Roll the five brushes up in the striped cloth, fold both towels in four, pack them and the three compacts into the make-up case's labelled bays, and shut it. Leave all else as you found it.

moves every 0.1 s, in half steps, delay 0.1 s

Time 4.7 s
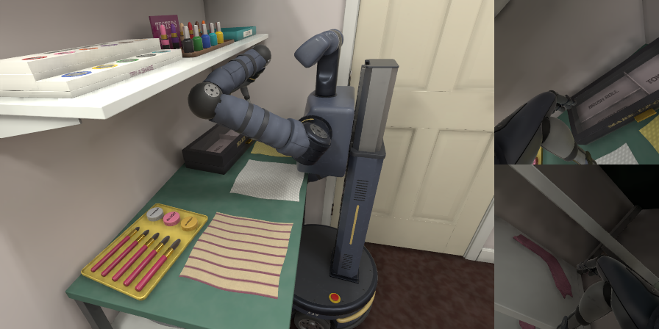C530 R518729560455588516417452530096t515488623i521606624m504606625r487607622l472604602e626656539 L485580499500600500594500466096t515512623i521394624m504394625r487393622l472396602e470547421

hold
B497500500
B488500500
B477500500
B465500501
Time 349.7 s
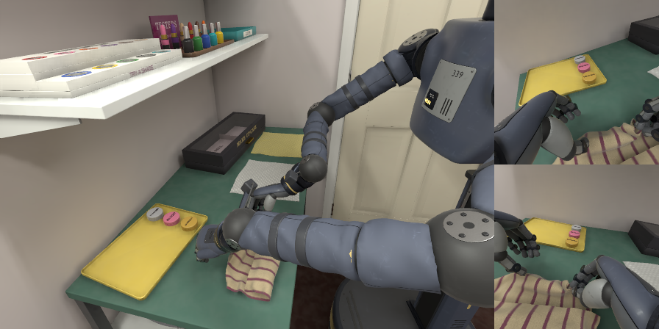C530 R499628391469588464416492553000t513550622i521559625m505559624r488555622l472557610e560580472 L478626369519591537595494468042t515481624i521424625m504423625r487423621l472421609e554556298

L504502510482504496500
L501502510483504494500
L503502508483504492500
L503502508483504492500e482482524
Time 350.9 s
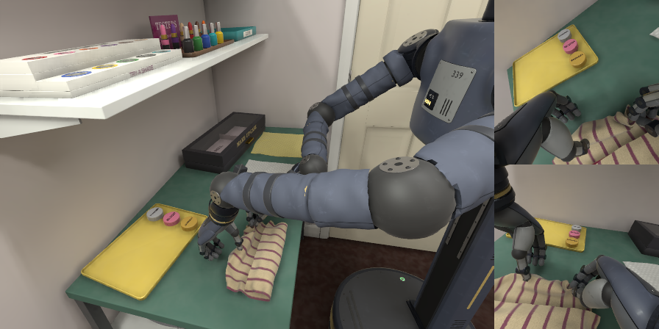C530 R499628391469588464416492553000t513550622i521559625m505559624r488555622l472557610e560581472 L480629372536593501589466469044t515482624i521424625m504424625r487423621l472421609e543549314

L508522500484502490500
L517518494490502493500
L524510493
L525502491499500499500
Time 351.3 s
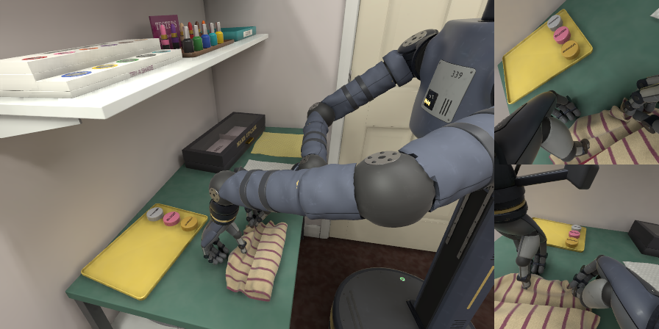C530 R498628392469588464416492553000t513550622i521559625m505559624r488555622l472557610e560581472 L483632371541591492586459471044t515482624i521424625m504424625r487423621l472421609e541550319

L523500491
L513498496
L504500499
hold
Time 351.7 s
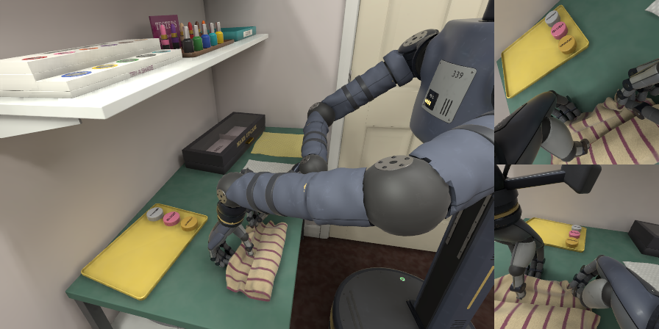C530 R499628391469588464416492553000t513550622i521559625m505559624r488555622l472557610e560581472 L487633370541591492586458471044t515482624i521424625m504424625r487423621l472421609e543549315

hold
L500500500503500506500t500498500i500502500m500502500r500502500l500502500
L500498500507498513500t500496500i500505500m500505500r500505500l500504500
L500498500507498516500
L501498499507498516500t500496500i500505500m500505500r500505500l500504500e508494477
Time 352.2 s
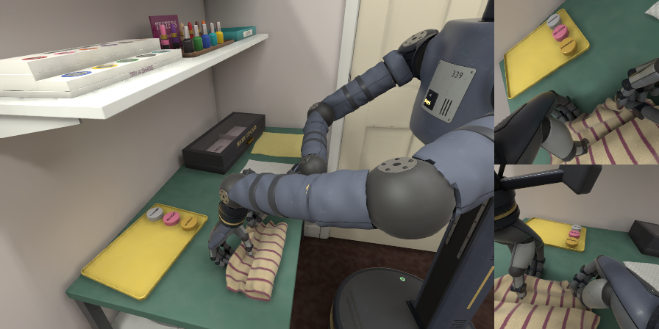C530 R499628391469588464416492553000t513550622i521559625m505559624r488555622l472557610e560581472 L487633370537593494588463471040t515481624i521426625m504425625r487425621l472423609e544549313

L500500500509498514500t500496500i500504500m500505500r500505500l500504500
L500498500509500514500i500504500m500505500r500505500l500504500
L501500499507500513500t500496500i500504500m500505500r500505500l500505500
L501500499506498514500t500496500i500504500m500505500r500505500l500505500
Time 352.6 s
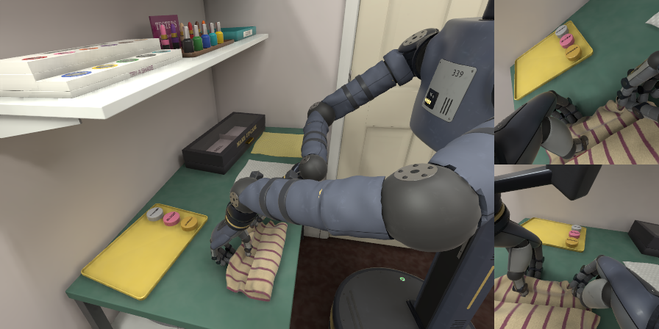C530 R499628391469588464416492553000t513550622i521559625m505559624r488555622l472557610e560580472 L486632370527596500592474470030t515476624i521432625m504432625r487431621l472428609e546548308

L500500500507498516500t500496500i500504500m500505500r500505500l500505500
L500498500509498514500t500496500i500505500m500505500r500505500l500506500
Lt500496500i500505500m500505500r500505500l501506500
Lt500496500i500505500m500505500r500505500l501506500
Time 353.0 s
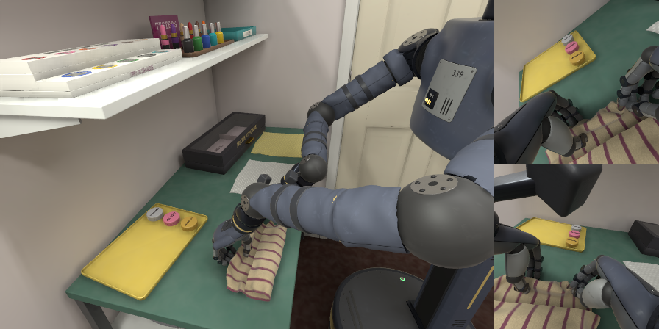C530 R499628391469588464416492553000t513550622i521559625m505559624r488555622l472557610e560580472 L486632370516599506594486470019t515472624i521438625m504439625r487438621l472435609e549549303

Lt500496500i500505500m500505500r500505500l500506500
Lt500496500i500505500m500505500r500505500l500506500
Lt500496500i500505500m500505500r500505500l500506500
Lt500496500i500505500m500505500r500505500l500506500
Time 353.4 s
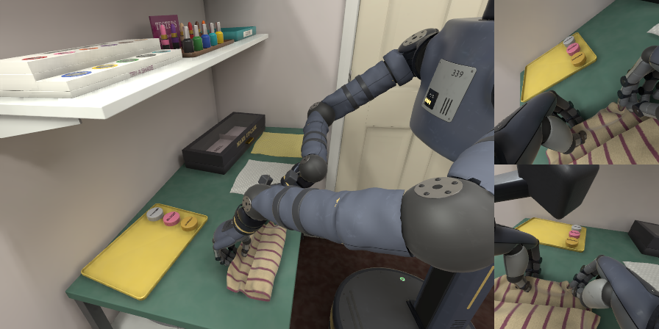C530 R499628391469588464416492553000t513550622i521559625m505559624r488555622l472557610e560580472 L486632370516598506594486470008t515467624i521444625m504445625r487444622l472442610e549549303

Lt500495500i500505500m500505500r500505500l500506500
Lt499495500i500505500m500505500r500505500l500506500
Lt499495500i500506499m500505500r500505500
Lt500495500r500504500
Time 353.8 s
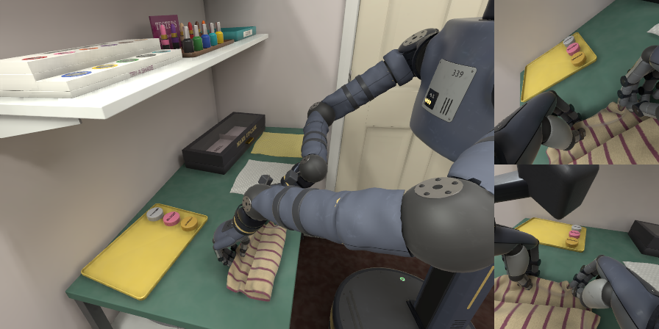C530 R499628391469588464416492553000t513550622i521559625m505559624r488555622l472557610e560580472 L486632370516598506594486470000t515463624i521448626m504450626r487449622l472449610e549549303

Lt500493500
Li499502499
Lt501489496i499507497m500504498
Lt502481493i498512496m501506497
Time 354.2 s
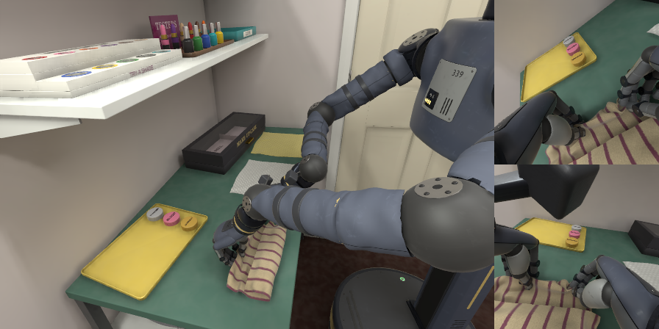C530 R499628391469588464416492553000t513550622i521559625m505559624r488555622l472557610e560580472 L486632370516598506594486470000t515462626i522449626m504452626r487453622l472451610e549549303

Lt502475489i498514494m501507496
hold
hold
Li500515494
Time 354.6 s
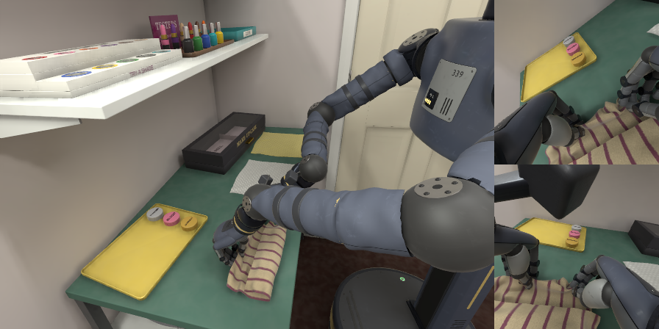C530 R499628391469588464416492553000t513550622i521559625m505559624r488555622l472557610e560580472 L486632370516598506594486470000t514461625i519449626m504453626r487453622l472451610e549549303

hold
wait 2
Li495513495
hold
hold
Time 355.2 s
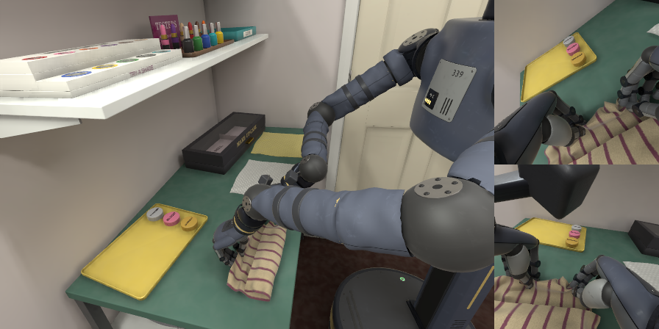C530 R499628391469588464416492553000t513550622i521559625m505559624r488555622l472557610e560580472 L486632370516598506594486470000t516461625i526451625m504453625r487453622l472451610e549549303

hold
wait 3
R501500501501500501500 L504496499501500507500
R503498500501498501500 L508492497506498514500
R506498500503496503500 L513490496510498521500
